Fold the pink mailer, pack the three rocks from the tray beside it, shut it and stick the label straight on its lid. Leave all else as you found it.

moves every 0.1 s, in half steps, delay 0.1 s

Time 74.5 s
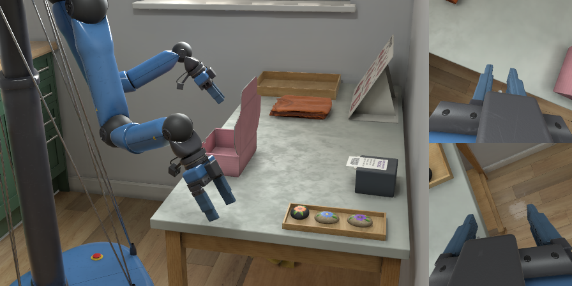C521 R507667575546586479458500409085e430639646 L503659779561580499498500400026e393639768

B513474564
B511478555
B508482545
B506487532
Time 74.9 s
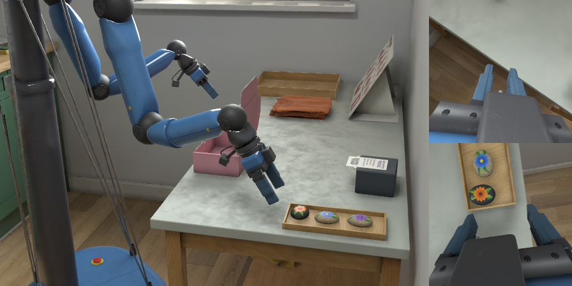C521 R541667597549586488476500403085e451639651 L497659796559580511518500402026e391639764

B503492519
hold
hold
hold
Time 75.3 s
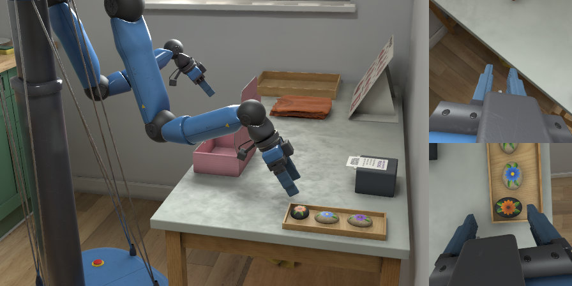C521 R551667605550586491483500402085e458639654 L494659802559580515524500403026e390639762

hold
hold
R501500501
R500498503
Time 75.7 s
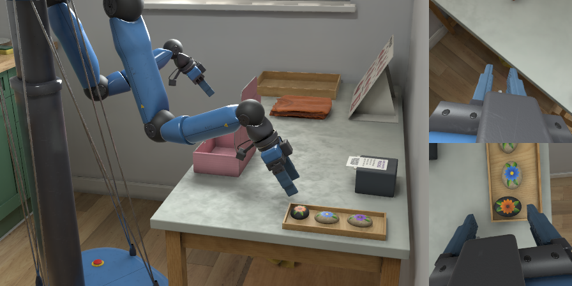C521 R550667605550586491483500402085e458639654 L494659802559580515524500403026e390639762

R497498503
hold
hold
hold
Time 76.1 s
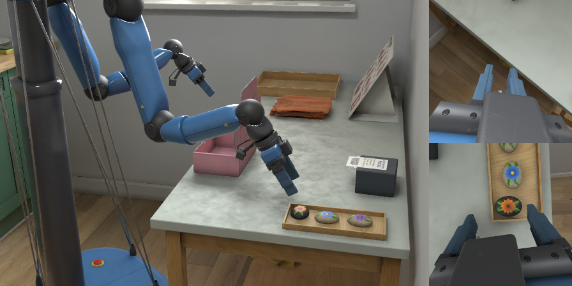C521 R550667605550586491482500402085e457639654 L494659802559580515524500403026e390639762

R515520486500506503496
R527540476500514503494
R527542476500514500500
R522538482499510499500
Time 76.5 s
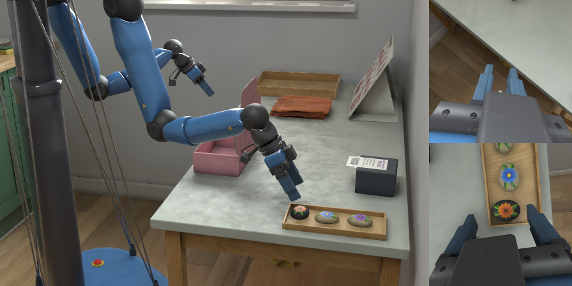C521 R553671603548587489477500403079e460638652 L494659802559580515524500403026e390639762

R512532489499506499500
R501528496
R496524496
R497520492
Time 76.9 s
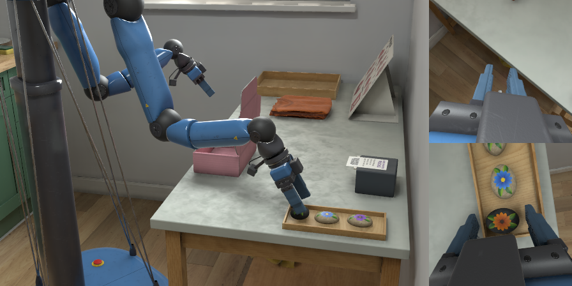C521 R556679600548587486473500404079e461637652 L494659802559580515524500403026e390639762

R496512483
R493504475
R491502471
R492502474
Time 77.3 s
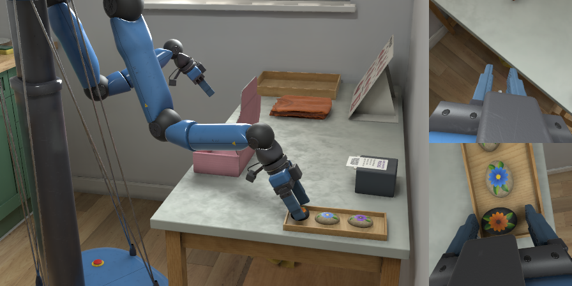C521 R555682597548586486473500404079e461637650 L494659802559580515524500403026e390639762

R498502493
R502502513
R502502515
hold
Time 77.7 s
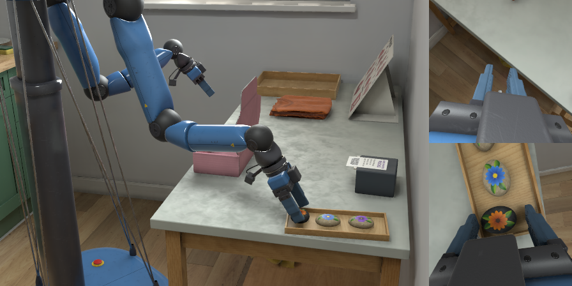C521 R554682595548586486473500404079e462637650 L494659801559580515524500403026e390639762

hold
R501502501
hold
R501500501
R501498499
R499498489500494500500
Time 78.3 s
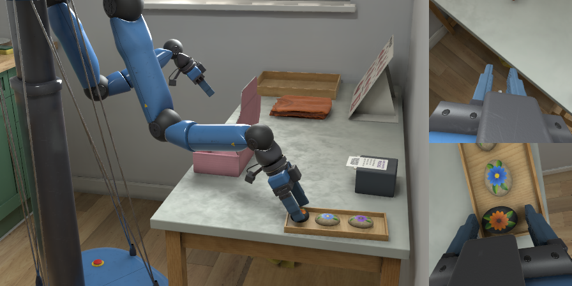C521 R555682596548587486473500404079e461637650 L494659802559580515524500403026e390639762

R497498476500488500500
R497498470500490500500
R496498472
R498500493
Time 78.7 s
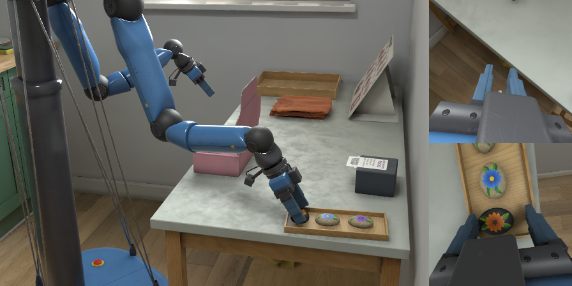C521 R554681591549587489479500402079e463636647 L494659802559580515524500403026e390639762

R502498513
R502498515
hold
hold
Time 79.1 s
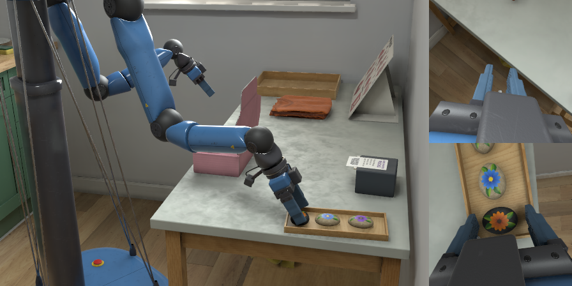C521 R554681592549587489479500402079e463636647 L494659802559580515524500403026e390639762

hold
R500506500
R500514500
R500516500
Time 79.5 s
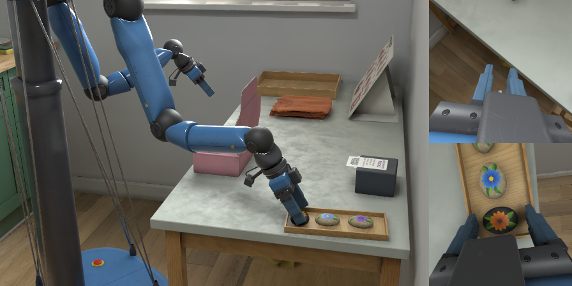C521 R554682592549587489479500402079e463636647 L494659802559580515524500403026e390639762

R500514500
R500508500
hold
hold
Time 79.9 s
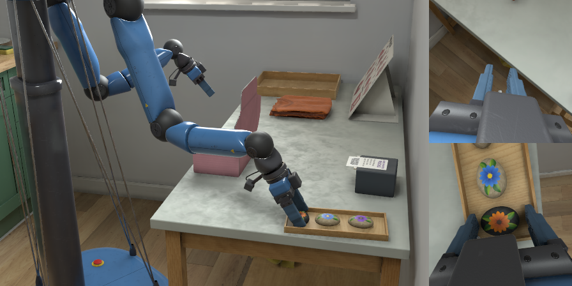C521 R554685592549587489479500402079e463636647 L494659802559580515524500403026e390639762

R500500500500500500460
R500500500500500500460
R500500500500500500460
R500500500500500500460
R500500500500500500490
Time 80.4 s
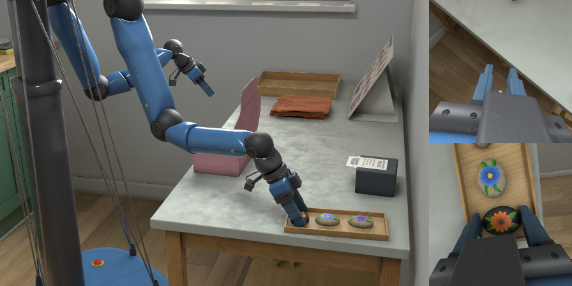C521 R554685592549587489479500402065e463636647 L494659802559580515524500403026e390639762

R500500500500500500490
R500500500500500500490
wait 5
R500474500
R500448500
R499430501496500502500
R496418507489502506500
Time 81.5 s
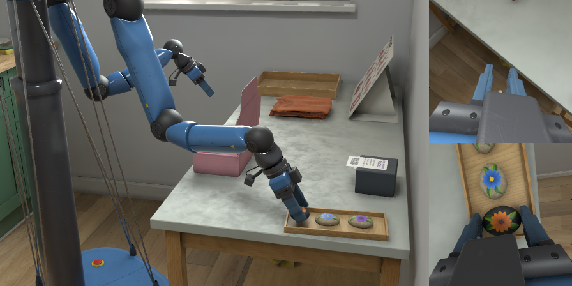C521 R554680592549587489479500402065e463636647 L494659802559580515524500403026e390639762

R487404523474506511500
R475392540463510515500
R468392560460514515500
R463398574460516512500
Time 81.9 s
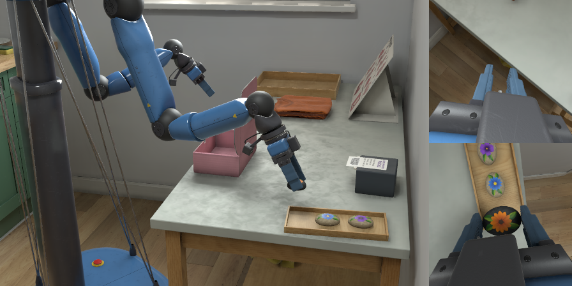C521 R551659597541587472476480405065e463637652 L494659801559580515524500403026e390639762

R458406586464516508500
R455412592467514500500
R455418594470514494500
R457420596473514489500
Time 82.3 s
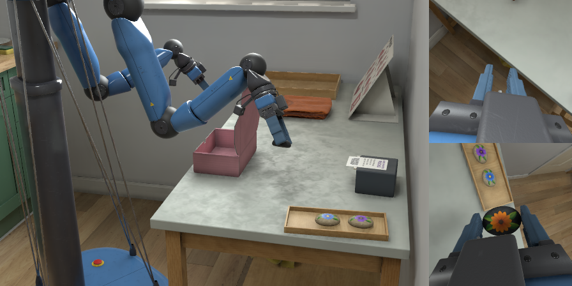C521 R543637616532576444467454418065e460639663 L494659802559580515524500403026e390639762

R457418599475512483500
R456420600478510477500
R454424601480506471500
R454428604481500467500
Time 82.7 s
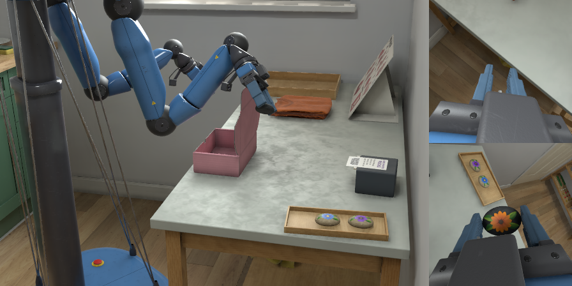C521 R533620638535560428453445431065e456640672 L494659802559580515524500403026e390639762

R452440610484494467500
R449452616488490468500
R447474619493480472500
R447496619496470478500
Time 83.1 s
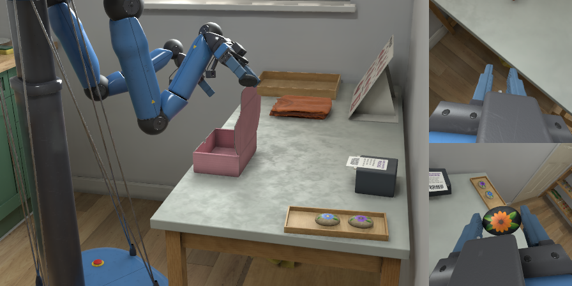C521 R522606662550540424442450436065e448642677 L494659802559580515524500403026e390639762

R452530616504462487500
R460564610510456498500
R479596595520454513500
R498622579531458525500
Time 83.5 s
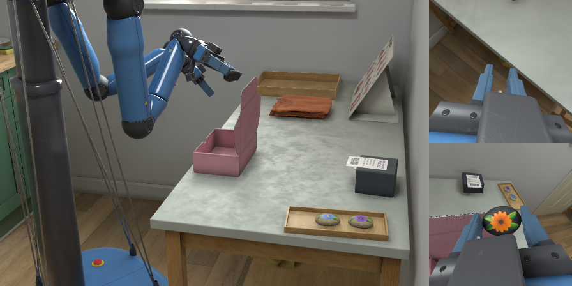C521 R512612688573535442457457420065e437643671 L494659802559580515524500403026e390639762

R515634564538466532500
R524638551540472536500
R526632537540480533500
R524624527538488529500
